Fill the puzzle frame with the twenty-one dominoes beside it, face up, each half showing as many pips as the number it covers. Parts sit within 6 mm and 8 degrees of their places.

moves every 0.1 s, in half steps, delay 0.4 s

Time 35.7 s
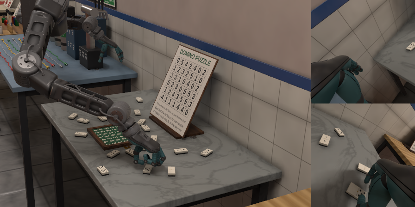C519 R497680598500600500598500478018t517523606i517570607m506543574r490540566e391600620 L440647842500600499401500484096t515512623i521394624m504394625r487393622e326588856

R500516514
R500522510
R500522502
R500514500
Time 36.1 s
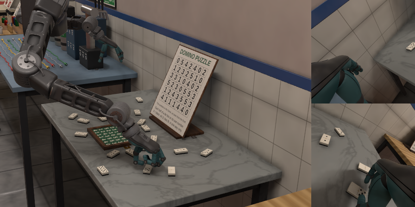C519 R497680598500600500598500478018t517523606i517570607m506543574r490540566e391600620 L440647842500600499401500484096t515512623i521394624m504394625r487393622e326588856

hold
hold
hold
Rt500506500i500495500
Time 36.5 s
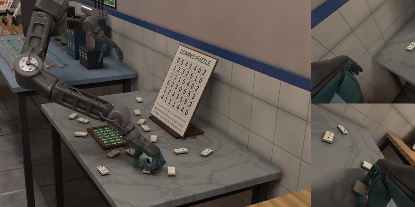C519 R497685600500600500598500479018t517523606i517570607m506543574r490540566e392602622 L440647842500600499401500484096t515512623i521394624m504394625r487393622e326588856

Rt500512500i501489501
Ri501489501
Rt500503500i500500499
R500502500498500500500t501499498i501498497m500500499r500500499
Rt501501497i501496496m500500497r500500497
R500500500t500502497i501494497
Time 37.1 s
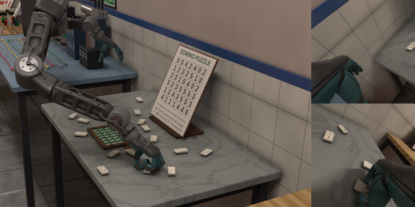C519 R497685600500600500598500479011t517528607i517565608m506543574r490540566e392602622 L440647842500600499401500484096t515512623i521394624m504394625r487393622e326588856

R500494498t500504498m500500497r500500497
R500486500t500505498i501493498m500500497r500500497
R499470506500498500500m500500497e490482488
R495454517500496500500m500500497r500501497
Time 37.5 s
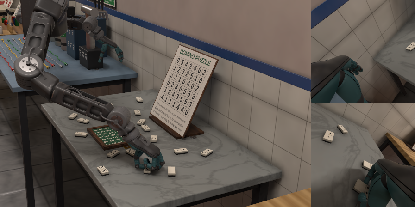C519 R497685600500600500598500478011t517528606i518564607m506543573r490540564e392602622 L440647842500600499401500484096t515512623i521394624m504394625r487393622e326588856

R487454539500492500500
R479464563502486500500m500500497r500501497
R473480586502482500500
R469490601500480500500m500500497r500501498
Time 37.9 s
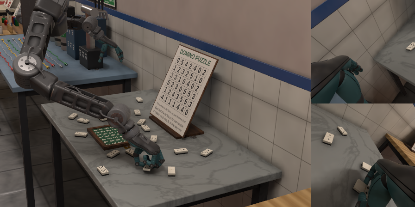C519 R497681601500600500598500479010t518529606i518564608m506544569r490540561e391601621 L440647842500600499401500484096t515512623i521394624m504394625r487393622e326588856

R464498608500478502500
R464500608502476502500
R466500608502476500500m500501499r500501499
R466500608502478500500
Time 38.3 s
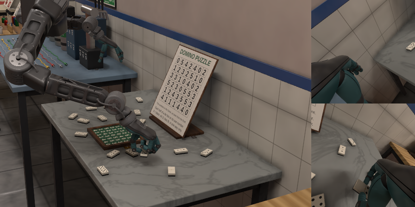C519 R493673613500600499599500488010t518529606i518564608m506544565r490542557e383598621 L440647842500600499401500484096t515512623i521394624m504394625r487393622e327588856

R464500608502478500500
R464500606500476500500
R464500606500476502500
R466500606502478502500
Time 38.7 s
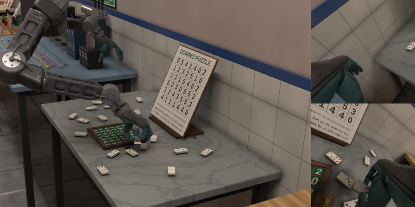C519 R486673637500600499600500506010t518529606i518564608m506544563r490543556e376599624 L440647842500600499401500484096t515512623i521394624m504394625r487393622e326588856

R466500608502478500500
R466502606500478500500
R468506595500480500500
R474510582502482500500
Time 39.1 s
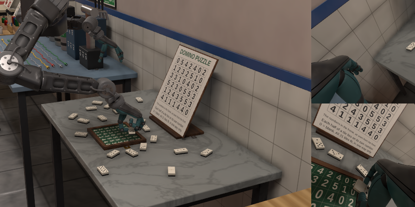C519 R478673661500600499597500523011t518529606i518564608m506545563r490543555e372601627 L440647842500600499401500484096t515512623i521394624m504394625r487393622e327588856

R481516562502486500500
R487518541500490500500
R493512519
hold
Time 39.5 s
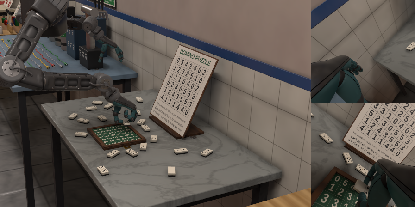C519 R472674683500600499592500538011t518529606i518564608m506545563r490543555e371606632 L440647842500600499401500484096t515512623i521394624m504394625r487393622e327588856

hold
hold
hold
R504506501498496502500
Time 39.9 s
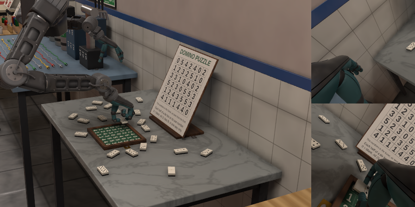C519 R469677693500600499589500545011t518529606i518564608m506545563r490543555e372609636 L440647842500600499401500484096t515512623i521394624m504394625r487393622e327588856

R509512503496492503500
R509514503
R502514502498498500500
R498510502
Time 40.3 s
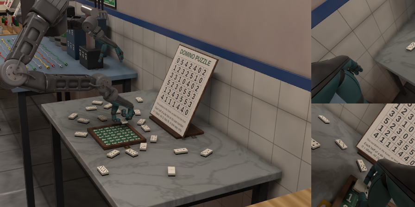C519 R469677693500600500589500545011t518529606i518564608m506545563r490543555e372609636 L440647842500600499401500484096t515512623i521394624m504394625r487393622e327588856

R501508504
R503508504
R500510502
R500508502
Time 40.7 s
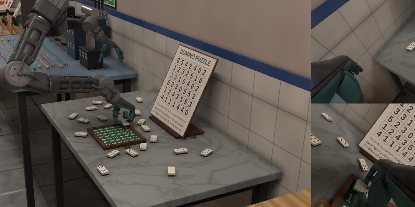C519 R470680694499600498587502548011t518529606i518564608m506545563r490543555e375610635 L440647842500600499401500484096t515512623i521394624m504394625r487393622e327588856

R501504504
hold
hold
R500500502t499503499i501494498
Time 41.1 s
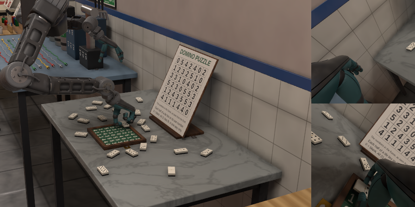C519 R470682694499600497587502548011t518529606i518564608m506545563r490543555e375611636 L440647842500600499401500484096t515512623i521394624m504394625r487393622e327588856

R500498500t500501499i501498499
Rt500499500i500501500
R502496500t500497500i500503500
R502488500t499494501i499505500
R500482500t499496500
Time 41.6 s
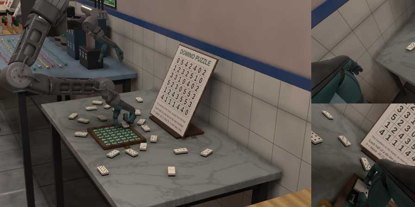C519 R470682695499600497587502548011t518528607i518564608m506545563r490543555e375611637 L440647842500600499401500484096t515512623i521394624m504394625r487393622e327588856

R492476503500502500500m500499505r500498504
R483470507500506500500m500498507r500497506
R465472519500512500500m500499507r500498508
R444478526500520500500m500500506
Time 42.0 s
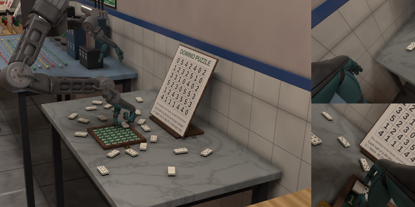C519 R470680695499600497587502548017t517524607i517569608m506545563r490543555e375611636 L440647842500600499401500484096t515512623i521394624m504394625r487393622e326588856

R423486534502528500500r500500504
R410494541502532500500m500501503
R404498544500534498500
R404498542500534498500r500500501e398442587
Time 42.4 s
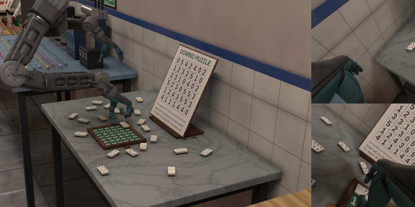C519 R465674697499600498591502542018t517523607i517570608m506543570r490540563e370610638 L440647842500600499401500484096t515512623i521394624m504394625r487393622e326588856

R404498542500534500500e421434557
R405498539500534500500e435432546
R406500541500534498500e452438527
R404504542500532498500e481460485
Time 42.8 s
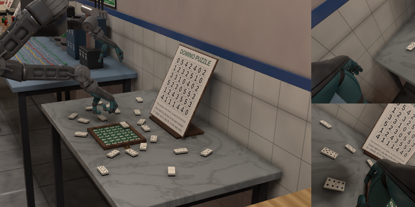C519 R445673706499600499598501519019t517523607i517570608m506544574r490540566e346605658 L440647842500600499401500484096t515512623i521394624m504394625r487393622e326588856

R413508536500530500500e500484467
R426512529500528498500e504498479
R445518524502520498500e508508488
R464524517502512500500e514518487
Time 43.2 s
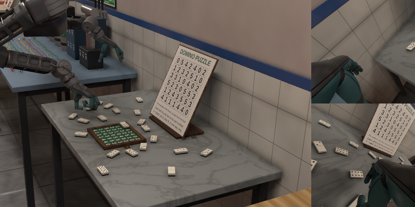C519 R424673716499600500600501493019t517523607i517570608m506544574r490540566e331591668 L440647843500600499401500484096t515512623i521394624m504394625r487393622e327588856

R483524507500508502500e518522489
R496520501e517520491
R500512500500500500500e509512492
hold
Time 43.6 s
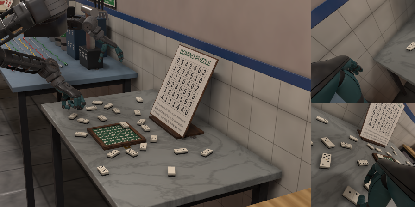C519 R409677722500600500597500476019t517523607i517570608m506544574r490540566e331589663 L440647843500600499401500484096t515512623i521394624m504394625r487393622e327588856

hold
hold
R505510507e514518498
R508520513e527534493
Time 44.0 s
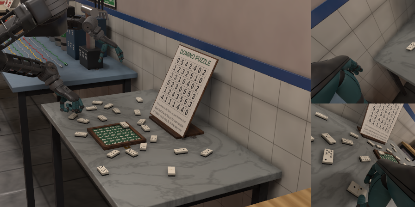C519 R408680723500600500596500474019t517523607i517570608m506544574r490540566e335593661 L440647842500600499401500484096t515512623i521394624m504394625r487393622e327588856

R508524509500502500500e529534491
R502522502e523524492
R500514498
hold
hold
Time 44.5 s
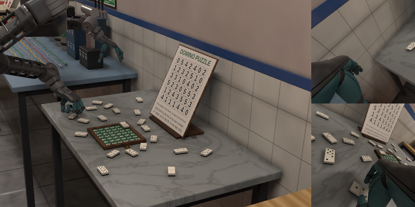C519 R409682724500600500596500474019t517523607i517570608m506544574r490540566e337597660 L440647842500600499401500484096t515512623i521394624m504394625r487393622e326588856

hold
Rt501512500i502488500
hold
Ri501494499
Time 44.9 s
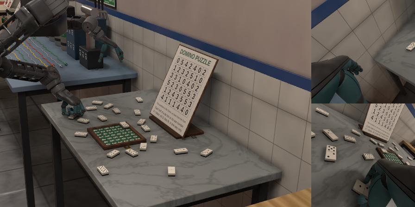C519 R409685724500600500596500473019t517523607i517570608m506544574r490540566e340600659 L440647842500600499401500484096t515512623i521394624m504394625r487393622e326588856

Rt500498498i500498497
Rt500500497i500495496m500500498r500500498
Rt500502497i501493496m500500497r500500497
R500498500t500505498i501494498m500500497r500500497
R500492502t500506498i501493498m500500497r500500497e508504490
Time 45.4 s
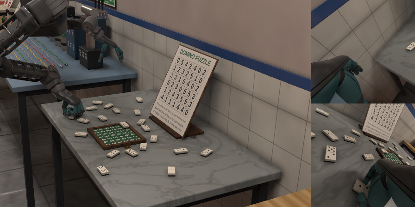C519 R409685724500600500596500473010t517529608i518564610m506544574r490540566e340600659 L440647842500600499401500484096t515512623i521394624m504394625r487393622e326588856

R504478499500498500500m500500497r500500497e520508474
R511460494500496500500m500500497r500500497e533510456
R525454483500490500500m500500497r500501497e541508444
R549458469500482500500e544504439
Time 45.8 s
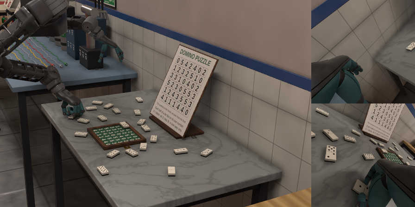C519 R409685724500600500596500473011t518528607i518564608m506544571r490540563e340600659 L440647842500600499401500484096t515512623i521394624m504394625r487393622e326588856

R571472457500472502500m500500497r500501497e553500432
R590486445498464502500e575500420
R601494439500462500500m500500497r500501498e596494412
R605498439500460500500e610482409
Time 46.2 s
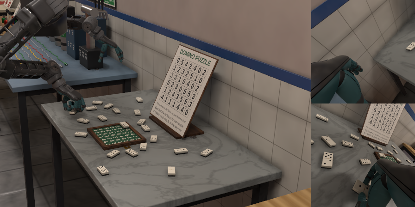C519 R412678723500600500597500477011t518528607i518564608m506544568r490541560e347601650 L440647842500600499401500484096t515512623i521394624m504394625r487393622e327588856

R605500439500460500500e616468412
R603502439500460500500e610456423
R597506442500464500500
R586508448500468500500
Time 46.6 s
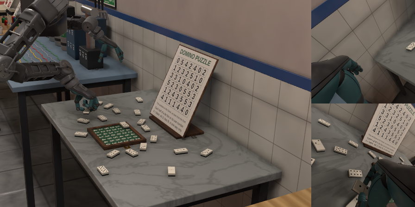C519 R430674712500600500600500501011t518528607i518564609m507544564r490542557e362601633 L440647842500600499401500484096t515512623i521394624m504394625r487393622e326588856

R570510457500474500500
R549514469502482502500
R527514483502488502500
R511508494
